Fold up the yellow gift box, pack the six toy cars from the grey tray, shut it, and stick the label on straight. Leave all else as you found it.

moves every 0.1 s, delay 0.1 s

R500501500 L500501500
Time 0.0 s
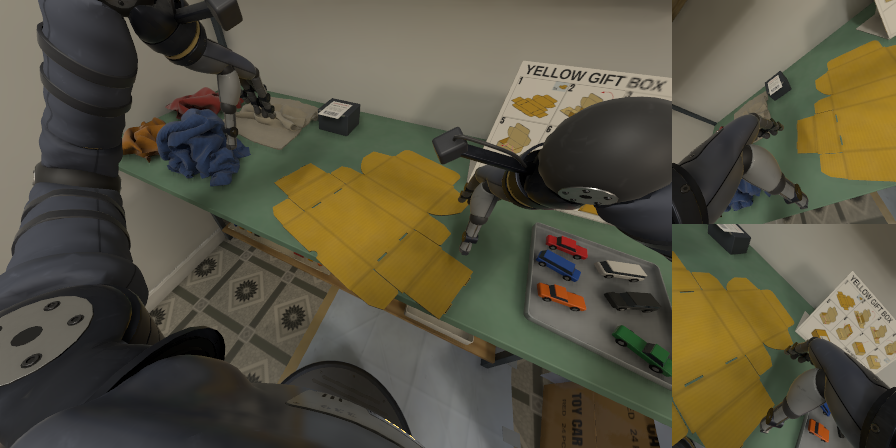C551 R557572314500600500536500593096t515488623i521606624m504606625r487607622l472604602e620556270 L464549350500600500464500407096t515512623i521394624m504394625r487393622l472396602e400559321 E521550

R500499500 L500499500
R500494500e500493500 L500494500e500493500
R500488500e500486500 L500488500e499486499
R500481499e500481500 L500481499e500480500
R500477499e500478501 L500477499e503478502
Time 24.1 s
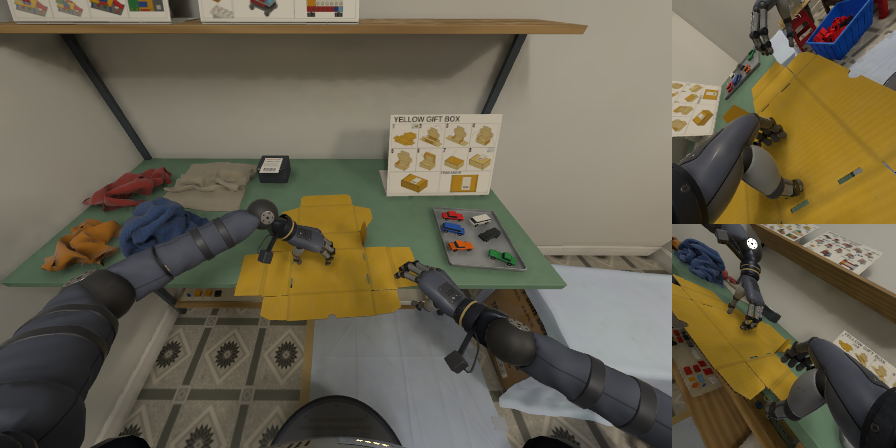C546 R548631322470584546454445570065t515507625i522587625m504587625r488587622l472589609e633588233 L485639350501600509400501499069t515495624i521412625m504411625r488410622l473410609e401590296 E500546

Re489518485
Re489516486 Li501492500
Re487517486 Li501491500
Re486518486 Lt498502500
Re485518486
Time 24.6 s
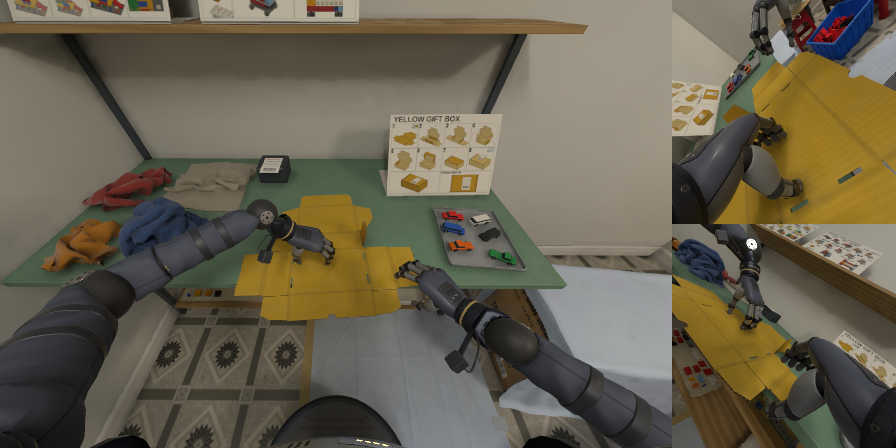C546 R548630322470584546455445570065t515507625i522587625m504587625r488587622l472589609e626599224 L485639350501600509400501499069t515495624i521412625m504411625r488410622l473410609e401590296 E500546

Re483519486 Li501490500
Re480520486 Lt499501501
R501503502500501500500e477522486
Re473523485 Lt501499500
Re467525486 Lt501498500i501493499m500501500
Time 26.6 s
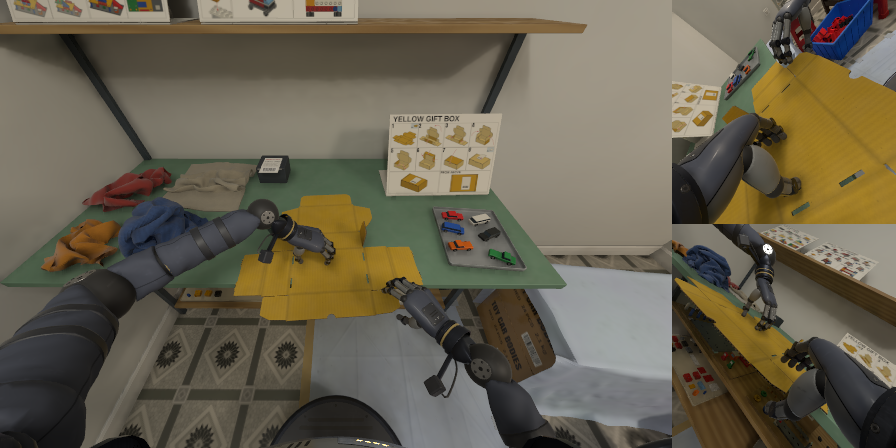C546 R537641317466579551457439566065t515507625i522587626m504587625r488587622l472589609e586622202 L485639349501600509400501499064t514492624i521415625m504412625r488410622l473410609e401590297 E500546

R452501507e463513508 Lt501503500i500497500
R457498515499501500500e472514518
R473487512498501499500e483510517
R490475507498501499500e492506513
R498470510497503498500e492508519
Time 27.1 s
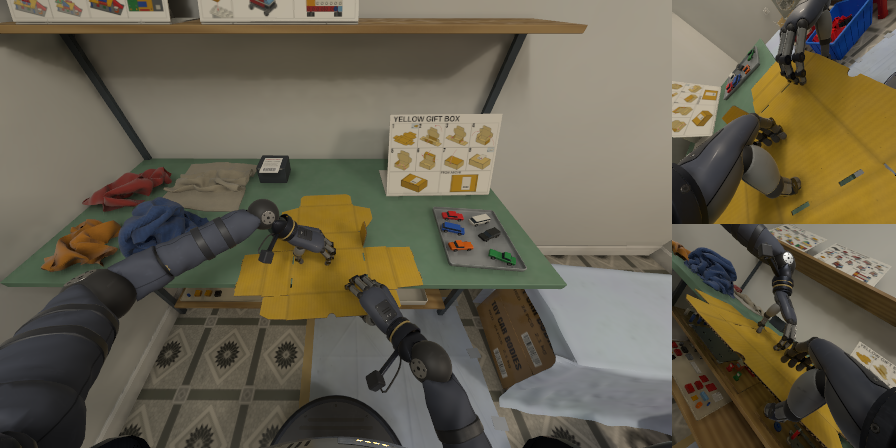C546 R515639319469580552458440568068t515504625i522587626m504587625r488587622l472589609e567629206 L485639349500600509400500499064t514492624i520414625m504411625r488410622l473410609e401590297 E500546

R498470517495505497500t499505500e488512530
R497474525493507497500t499506500e484514542
R497480530493509497500t499507500e482512549
R498488534493511497500t499508500e483509549
R497495536494513497500t499510500e485505546
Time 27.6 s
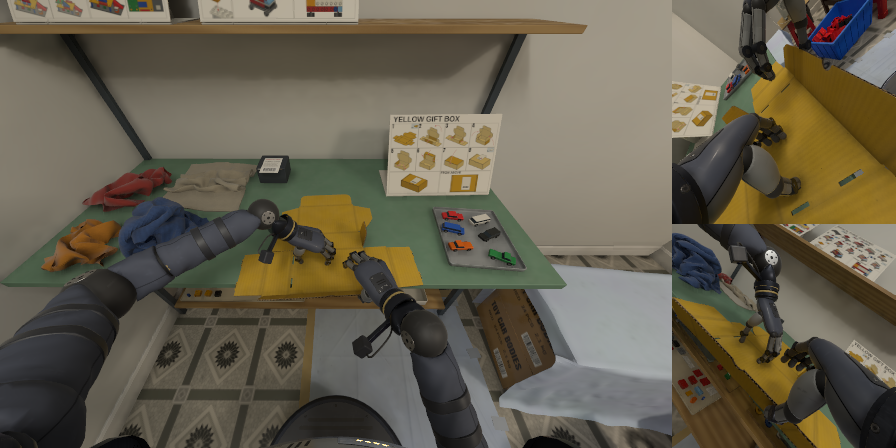C546 R513625328477585547463448577071t515501624i522587626m504587625r488587622l472589609e560635223 L485639349500600509400500499064t514492624i520414625m504411625r488410622l473410609e401590297 E500546

R497503537496514498500t499512500e490502540
R497510536497513499500t501513500e496501534
R497518533497511499500t502513500e503500530
R497525528497509499500t502513500e510499526
R499532521495506499500t502511500e518498521
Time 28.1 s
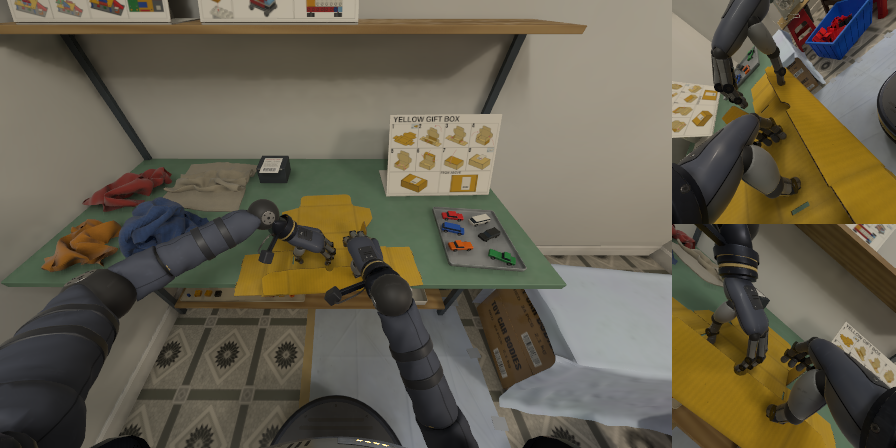C546 R512626344491590544481455587067t513505624i522587626m504587625r488587622l472589609e556636243 L485639350500600509400500499064t513492624i520414625m504411625r488410622l473410609e402590297 E500546

R501541517494503499500t505512501e523498516
R502539514496502499500t507512501e518499506
Rt509511501
R500506508499500500500t511511502i499499500m500499500r500499500l500501500 L500507508499500500500
Rt512511502
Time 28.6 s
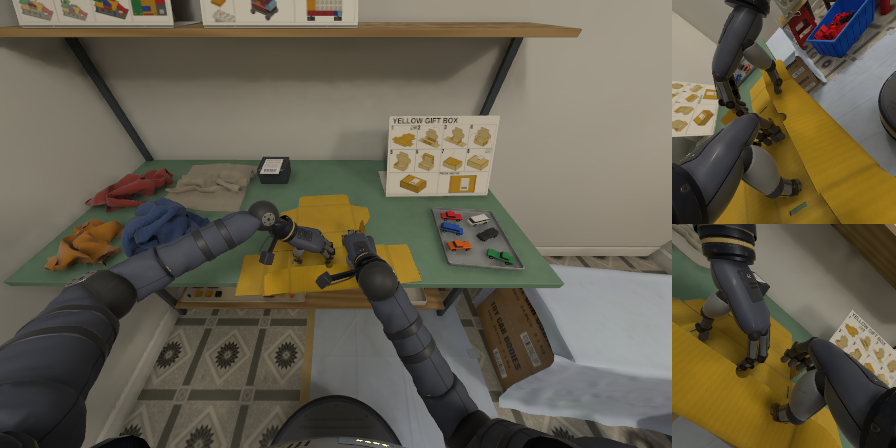C546 R511630349494593536485464592064t508508623i522587626m504587625r488587622l472589609e561634256 L485640351500599511400500498067t513494624i517413625m504411625r488410622l473410609e402591299 E500546

Rt511508502
Rt507503501 L499507498
Rt506502500
Rt505499500
Rt504497500
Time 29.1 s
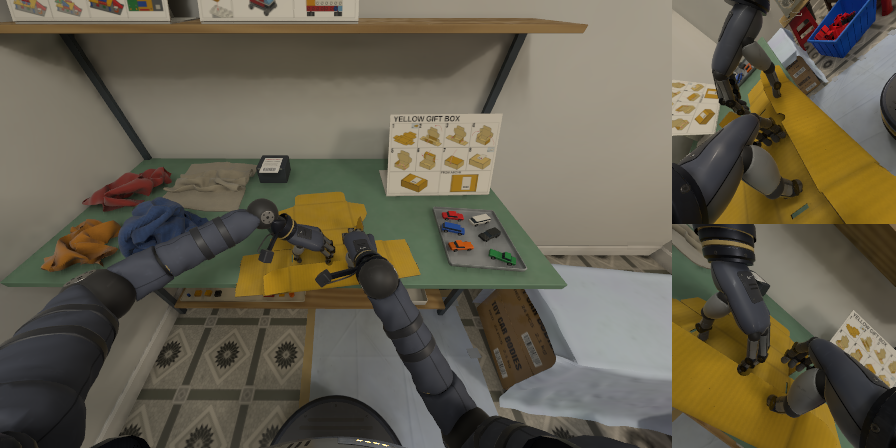C546 R511629348494593536485464592055t517516625i521586626m504586625r488586622l472589609e560634254 L485639351500599511400501498069t514495624i519412625m504411625r488410622l473410609e401590297 E500546

R503505497504496501500t504496500i500501500m500501500r500501500e518499492 L499510500
R511496483511485503500t504495500e552497480 L499518500
R519494469515478504500t502494500e576491466 L499524499
R527506463512479504500t499495500e580482456 L498525499
R525511476507484503500t497496500
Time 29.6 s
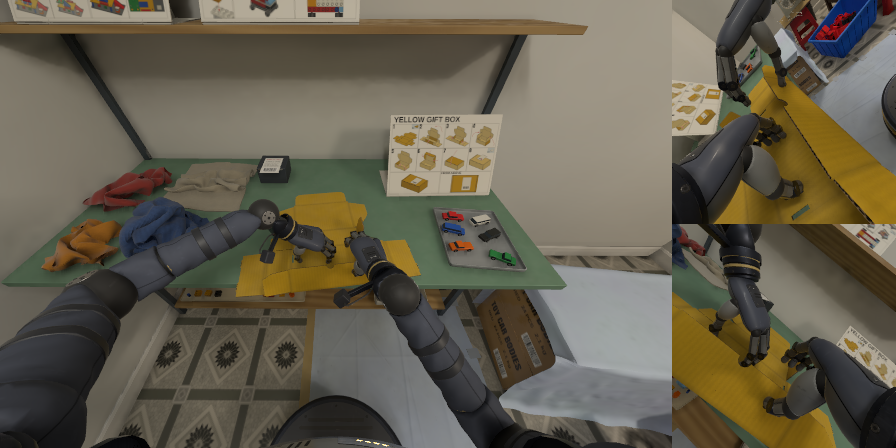C546 R515626341484587546471451582062t521510625i521586626m504587625r488587622l472589609e579633247 L486639351501599511400501498070t515497624i520413625m504411625r488410622l473410609e402591297 E500546

R514499509502491502500t495498499
R506486537499497501500
R509482545497499500500t496501500
R520486534497499500500
R536496511497499501500t496505500
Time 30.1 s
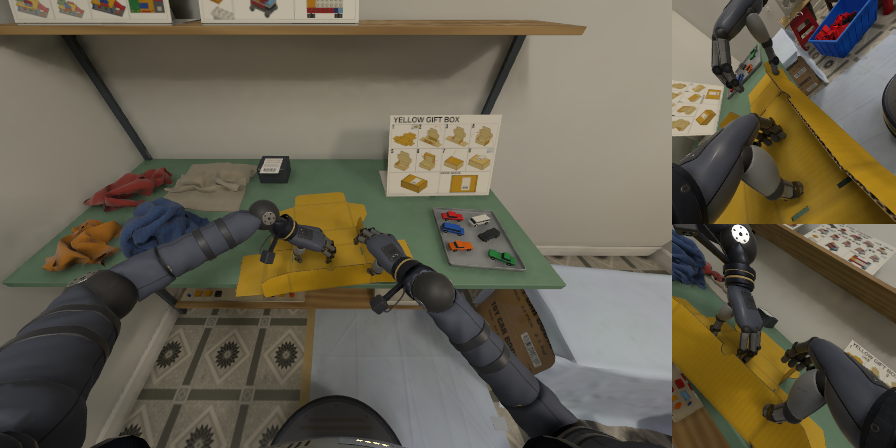C546 R522622346474584547461446575069t518503624i521587626m504587625r488587622l472589609e597625253 L486639351501599511400501498071t515498624i520413625m504411625r488410622l473410609e402591297 E500546

R546505492496499501500t496505500
R549510484496499501500t497504500
R541516483496499500500
R523530482496498500500
R500537483t501498500
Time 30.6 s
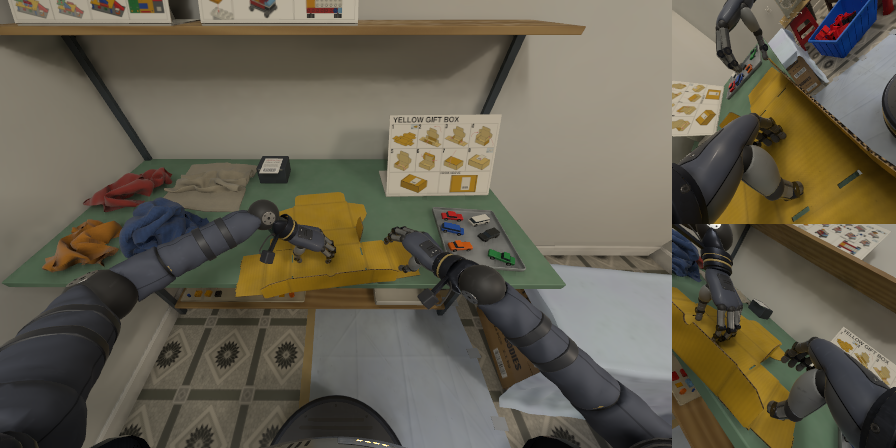C546 R544623342473587542460450577063t513509624i521587626m504587625r488587622l472589609e618610245 L486639351501599511400501498071t515498624i520414625m504411625r488410622l473410609e402591297 E500546

R475531488498500500500t502498500
R466520495498500500500t502498500
R477510500
hold
hold
